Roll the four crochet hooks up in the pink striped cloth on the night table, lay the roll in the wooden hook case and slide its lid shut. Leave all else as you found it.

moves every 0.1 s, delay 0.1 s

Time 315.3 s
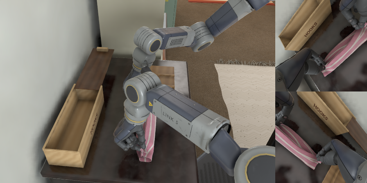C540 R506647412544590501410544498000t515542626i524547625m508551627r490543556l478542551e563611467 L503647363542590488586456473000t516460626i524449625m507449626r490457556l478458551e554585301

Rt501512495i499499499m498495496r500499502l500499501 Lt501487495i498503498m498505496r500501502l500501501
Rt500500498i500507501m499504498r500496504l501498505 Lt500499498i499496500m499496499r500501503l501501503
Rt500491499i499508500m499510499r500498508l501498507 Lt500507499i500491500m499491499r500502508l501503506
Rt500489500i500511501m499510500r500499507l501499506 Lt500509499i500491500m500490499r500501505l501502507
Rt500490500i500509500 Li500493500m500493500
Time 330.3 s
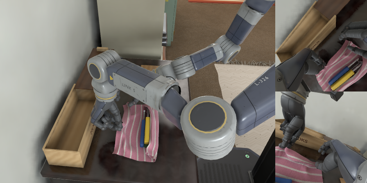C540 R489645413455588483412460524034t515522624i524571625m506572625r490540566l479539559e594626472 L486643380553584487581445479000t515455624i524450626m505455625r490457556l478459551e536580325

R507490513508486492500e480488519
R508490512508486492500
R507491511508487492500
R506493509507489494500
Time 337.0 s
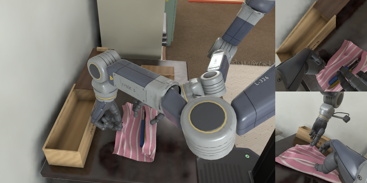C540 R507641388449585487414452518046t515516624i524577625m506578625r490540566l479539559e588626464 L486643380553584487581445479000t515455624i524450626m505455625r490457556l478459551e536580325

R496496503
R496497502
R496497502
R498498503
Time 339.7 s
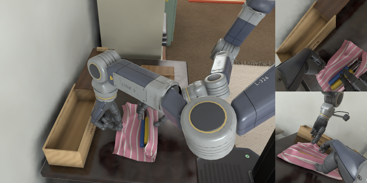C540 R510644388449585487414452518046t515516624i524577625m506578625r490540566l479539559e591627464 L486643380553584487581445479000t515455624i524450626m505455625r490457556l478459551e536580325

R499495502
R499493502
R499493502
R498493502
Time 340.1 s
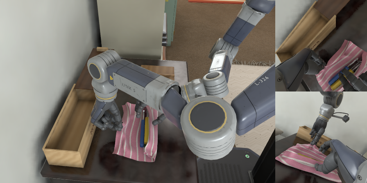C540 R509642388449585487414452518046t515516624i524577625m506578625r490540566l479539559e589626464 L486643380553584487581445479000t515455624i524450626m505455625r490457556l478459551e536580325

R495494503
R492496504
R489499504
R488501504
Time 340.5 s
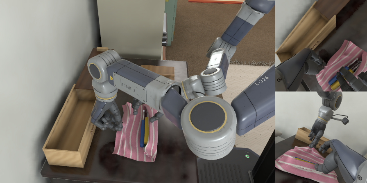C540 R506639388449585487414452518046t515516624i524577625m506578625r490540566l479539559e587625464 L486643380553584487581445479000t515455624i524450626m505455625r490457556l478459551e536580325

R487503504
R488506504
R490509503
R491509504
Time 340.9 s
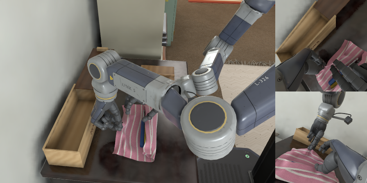C540 R499641389449585487414452518046t515516624i524577625m506578625r490540566l479539559e583624464 L486643380553584487581445479000t515455624i524450626m505455625r490457556l478459551e536580325

R492505509e488494502
R492500515500500499500t500505500i500496500m500496500
R493497520501497494500t500506500m500495500
R495497523503493489500i500495500m500495500
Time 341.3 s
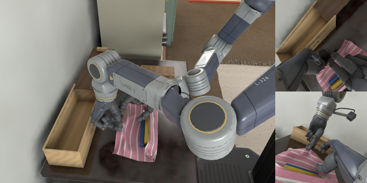C540 R495642392450585487414452518044t515517624i524576625m506577625r490540566l479539559e583623466 L486643380553584487581445479000t515455624i524450626m505455625r490457556l478459551e536580325

R496497524504491486500t500501500i499500500m500499500
R497498524505491484500t500505499i499498500m500497499r500500499l500500499
R497499524505491484500t500502500i500498500m500498500r501500500l501500500
R497499523505491484500t500503500i500498500m500498500r500500499
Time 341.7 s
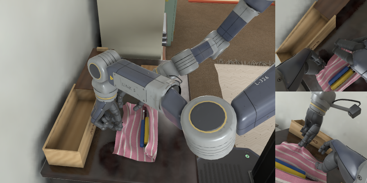C540 R493641402469594487405470505035t515522624i523573625m506572625r490540566l478539559e581621472 L486643380553584487581445479000t515455624i524450626m505455625r490457556l478459551e536580325

R498499521505492485500t500499500r500500501l500500501e471479512
R499499518504493487500t500499500
R500500512502495492500
hold
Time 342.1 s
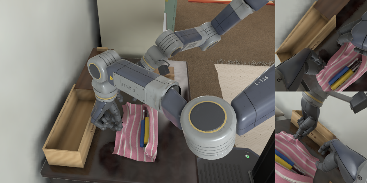C540 R492641411493599492401492491032t515524624i523571625m506570625r490540566l479539560e572614479 L486643380553584487581445479000t515455624i524450626m505455625r490457556l478459551e536580325

hold
hold
hold
R499509499503500496500
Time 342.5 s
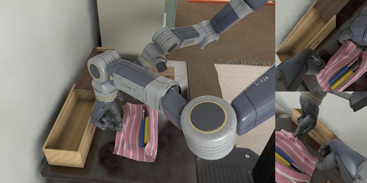C540 R492641412494600492401493490032t515524624i523571625m506570625r490540566l478539560e572614479 L486643380553584487581445479000t515455624i524450626m505455625r490457556l478459551e536580325

R497517498506500493500
R497519498506500494500
R499518499504500496500
R501515500
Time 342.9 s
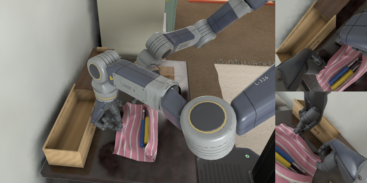C540 R491647411503600500401503490032t515524624i523571625m506570625r490540566l478539560e568612476 L486643380553584487581445479000t515455624i524450626m505455625r490457556l478459551e536580325

R502512501500500499500
R502508501
hold
hold
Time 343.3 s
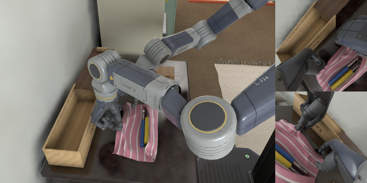C540 R491651411504600500401504490032t515524624i523571625m506570625r490540566l478539560e568612475 L486643380553584487581445479000t515455624i524450626m505455625r490457556l478459551e536580325

Rt500503500i500497500m500496500
Rt500504500i500496500m500495500
Rm500495500
Rt500503500i500496500m500495500
Rt500503500i500496500m500495500
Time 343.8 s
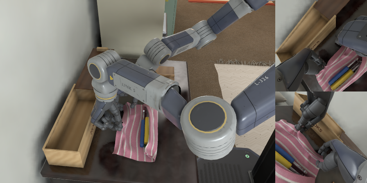C540 R491651411504600500401504490022t515528624i523566625m506564625r490540566l478539560e568612475 L486643380553584487581445479000t515455624i524450626m505455625r490457556l478459551e536580325

Rt500503500i500496500m500495500
Rt500504500i500496500m500495500
Ri500496500m500495500
Rt500504500i500496500m500495500
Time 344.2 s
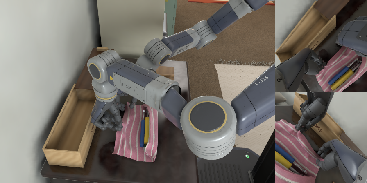C540 R491651411504600500401504490013t515532624i523561625m506558625r490540566l478539560e568612475 L486643380553584487581445479000t515455624i524450626m505455625r490457556l478459551e536580325

Rt500504500i500496500m500495500
Ri500496500m500495500
Rt499504500i500496500m500495500
Rt499504500i500495500m500495500
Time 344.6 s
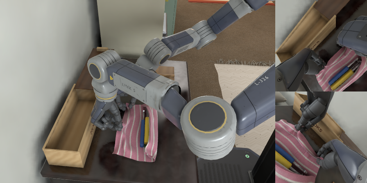C540 R491651411504600500401504490003t515536624i523556625m506551626r490540566l478539560e568612475 L486643380553584487581445479000t515455624i524450626m505455625r490457556l478459551e536580325

Rt500504500i500495500m500495500
Rt500505500i500495500
Ri500495499
Rt500507500i500495499
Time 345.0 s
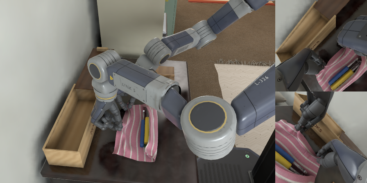C540 R491651411504600500401504490000t515537625i524551626m507549627r490540566l478539560e568612475 L486643380553584487581445479000t515455624i524450626m505455625r490457556l478459551e536580325

Rt500507498i500498499m499496498r500500499
Rt501513495i498496498m499493496r500500498l501500498
Rt501518493i497493497m499490495r500500497
Rt501519493r500500497l501500497
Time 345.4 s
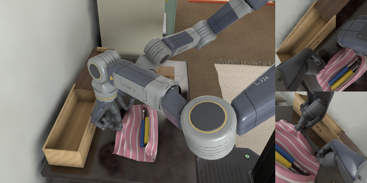C540 R491651411504600500401504490000t515538625i523549625m507549626r490540564l479539558e568612475 L486643380553584487581445479000t515455624i524450626m505455625r490457556l478459551e536580325

Rr500500497
Rr500500497l500500497
Ri498493497m497491495r500500497
Rr500500497l500500498
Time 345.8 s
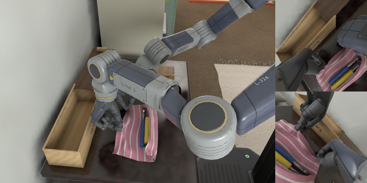C540 R491651411504600500401504490000t515538625i523549625m508549626r490540561l479539555e568612475 L486643380553584487581445479000t515455624i524450626m505455625r490457556l478459551e536580325

Rr500501497l500501498
Rl500501498
R502501502500500501500r500501498l500501498 L503499501
R506494501500499504500l500501498 L509493499501504504500
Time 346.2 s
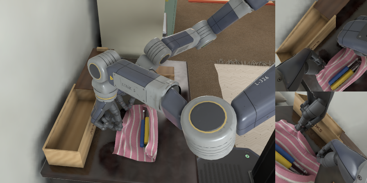C540 R491651411504600500401504490000t515538625i523549625m506549626r490541558l479540553e568612475 L486643380553584487581445479000t515455624i524450626m505455625r490457556l478459551e536580325

R511487500499498507500r499501498 L516488497502509507500
R516483500499497509500l500501499e507504505 L523486495503510510500
R520484500499496510500r499501499e511506506 L528488495504509512500
R523488500499497511500r500502499e517509504 L531492495505508513500
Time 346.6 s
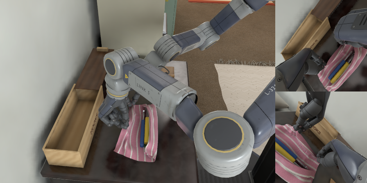C540 R496644410491600499401491486000t515538625i523549625m506549626r490542556l478542551e575616478 L494638377538591485585459466000t515455624i524450626m505455625r490457556l478459551e543582312

R525493499498497511500 L532496495506506514500
R525497499498497510500r500501500 L532501495506505513500
R526502500499497510500 L531505497506505511500e535516475
R527507501499497509500e538514495 L528509498505504509500e534515480
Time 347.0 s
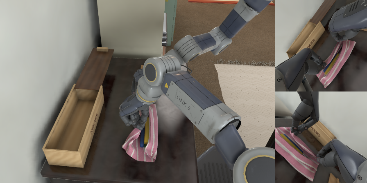C540 R506642409475597495405475482000t515538625i523549625m506548626r490543556l478542551e591624478 L507638375518598491587480456000t515455624i524450626m505455625r490457556l478459551e557588300

R526510502499498508500e537509496 L524512498504503508500e533515485
R520510502499499506500e524504499 L519512499503501506500
R515510502499499504500e512502500 L515512499503500505500
R512510502499500503500e507501500 L512513500502500504500
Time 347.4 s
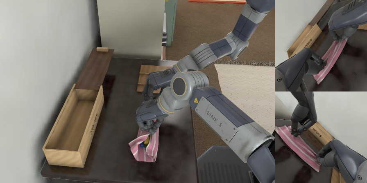C540 R514645408466594493408465481000t515538625i523549625m506548626r490543556l478542551e605626479 L514643375508600497588492453000t515455624i524450626m505455625r490457556l478459551e570594295

R510508501500500503500e505501498 L510512500502500504500
R507505501e503502493 L507507501
Re502504490
hold
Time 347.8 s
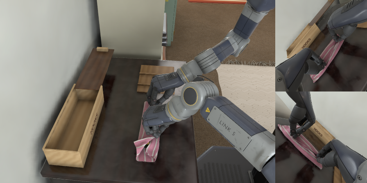C540 R515647408464593493409463480000t515538625i523549625m506548626r490543556l478542551e606625481 L517646375504600499588496453000t515455624i524450626m505455625r490457556l478459551e576597294

hold
R503501502
L501501501500500501500
Lt501494497i498504498m500500498r500501502l500501501
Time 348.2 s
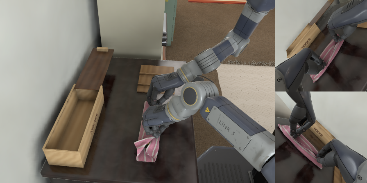C540 R516647408464593493409463480000t515538625i523549625m506548626r490543556l478542551e606625481 L516646375504600499588496453000t515455624i524450626m505455625r490457556l478459551e575597294

Lt501505499i500495500m501491500r500501503l500501503
L502500501t500512501i499494499m501488501r500502508l501502507
Lt500515502i500489500m501489501r500502507
Lt499514502i499491499m500490501
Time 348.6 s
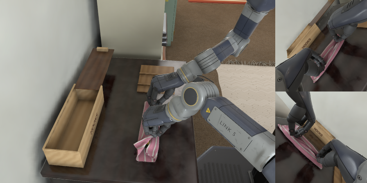C540 R515647408464593493409463481000t515538625i523549625m506548626r490543556l478542551e606625481 L516646374503600499588496453001t515461623i524445625m506446624r490459562l478461556e576597294

Lt500505501i500495501r500500502l500500502
Lt500500501i500499500r500500502
L502501501t500498500
L506501499498500497500
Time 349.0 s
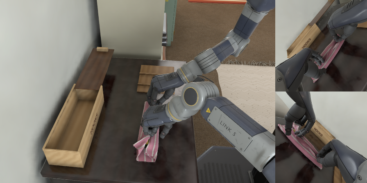C540 R516647408464593493409463481000t515538625i523549625m506548626r490543556l478542551e606625481 L516646374503600499588496453015t515469625i524438625m506439625r490460566l478461559e576597294

L509500498497500495500
L511501498496501493500
L512504499495501491500
L511507500495500492500
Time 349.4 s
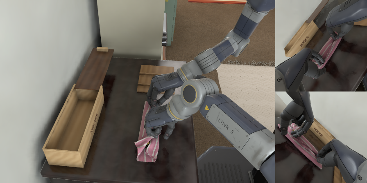C540 R516647408464593493409463481000t515538625i523549625m506548626r490543556l478542551e606625481 L521646373514599493587485453014t515468625i524438625m506439625r490460566l478461559e572595294

L510509500497500495500
L512506498499500497500
L512498497499500498500
L508485496498501496500
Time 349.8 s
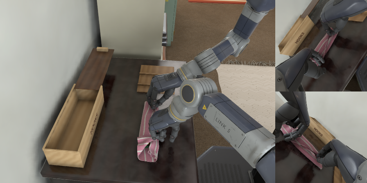C540 R515647408464593493409463481000t515538625i523549625m506548626r490543556l478542551e606625481 L525648372519598491586479454014t515468625i524438625m506439625r490460566l478461559e572595295

L500475496496502494500t500504500i500496500m500495500
L487473496495503493500t500513500i500488500m500487500
L475477496495504492500t500517500i500483501m500483501e469475506
L463483496495504492500i500487500e467476511
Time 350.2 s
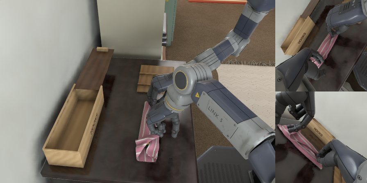C540 R516647408464593493409463481000t515538625i523549625m506548626r490543556l478542551e606625481 L520637369529594483581467452037t515479625i524427626m506427625r490460566l478461559e562586295

L455490497496504493500e468481516
L458498498497503495500
L465505499498502497500
L475512500
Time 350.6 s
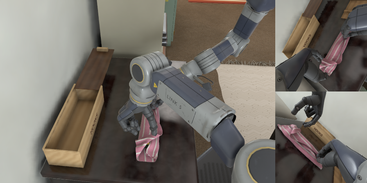C540 R515647408464593493409463481000t515538625i523549625m506548626r490543556l478542551e606625481 L502635367536590477576457450050t515485625i524421625m506421626r490460566l478461559e550580302

L484514501
L494510501
hold
hold
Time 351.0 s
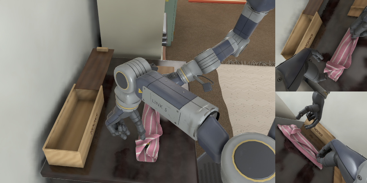C540 R515647408464593493409463481000t515538625i523549625m506548626r490543556l478542551e606625481 L498639367536590477575457450050t515486625i524421625m506421626r490460566l478461559e548581305

hold
L501500501
L501502501499499500500
L504508499498497497500
L507516496497495495500
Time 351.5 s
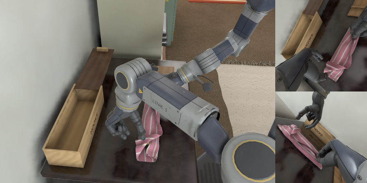C540 R516647408464593493409463481000t515538625i523549625m506548626r490543556l478542551e606625481 L498640367537590477576457451050t515486625i524421625m506421626r490460566l478461559e548582305

L509518495497494495500
L511515494497495496500e503505500
L513507494e504501496
L513499495
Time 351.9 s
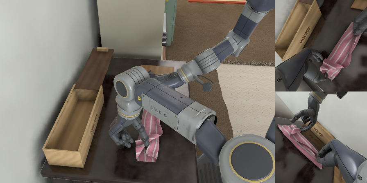C540 R515647408464593493409463481000t515538625i523549625m506548626r490543556l478542551e606625481 L501646365544587477576450458050t515486625i524421625m506421626r490460566l478461559e549584306

L509492497
L507488497
L509488496
L513489495
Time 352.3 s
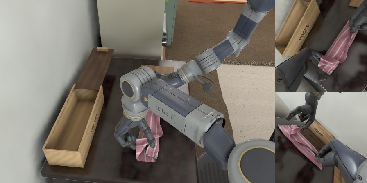C540 R516647408464593493409463481000t515538625i523549625m506548626r490543556l478542551e606625481 L505643362544587476576450459050t515486625i524421625m506421626r490460566l478461559e552582302

L517493494502500503500
L519498493504500507500
L520502494504500508500
L520504495504500507500
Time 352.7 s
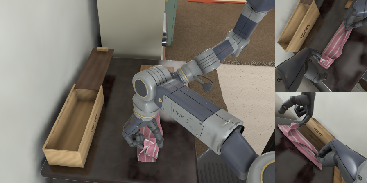C540 R515647408464593493409463481000t515538625i523549625m506548626r490543556l478542551e606625481 L511641360540589479579455458050t515486625i524421625m506421626r490460566l478461559e558584296

L519506496e523507488
L518508497501499502500e519504490
L517510497502498506500
L516512498505498510500
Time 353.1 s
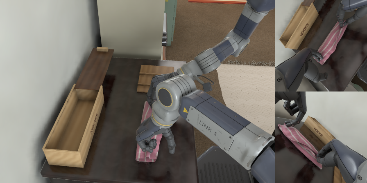C540 R516647408464593493409463481000t515538625i523549625m506548626r490543556l478542551e606625481 L519643357533593483582463456050t515486625i524421625m506421626r490460566l478461559e569587291

L515512498505498510500
L514510499504498508500
L513506500
L513500500501500501500
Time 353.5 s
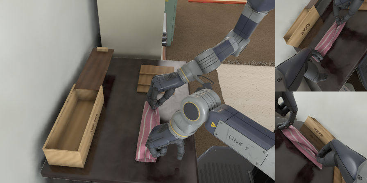C540 R516647408464593493409463480000t515538625i523549625m506548626r490543556l478542551e606625481 L524648356520597490588477457050t515486625i524421625m506421626r490460566l478461559e585593288

L509489499
L504478498
L497473499
L490474501499499500500
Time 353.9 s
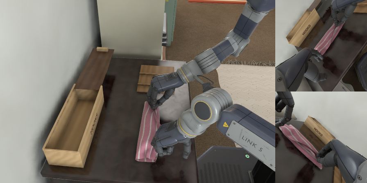C540 R516647408464593493409463481000t515538625i523549625m506548626r490543556l478542551e606625481 L527642355519598492588479457050t515486625i524421625m506421626r490460566l478461559e587590286

L479483505499497500500
L470491508500496500500e469495508
L472496509500496500500e473496508
L480498506500497500500
